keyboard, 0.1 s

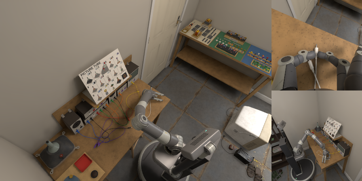R 279 1444 1005, 30 79 53, 93 -12 -35, 4, tips 0 -16 158, 30 126 156, 0 11 161, -30 127 155. Camera 1460, 6 81 59, 100 -7 0

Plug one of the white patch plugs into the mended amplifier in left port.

> a2 r17 s5 x4
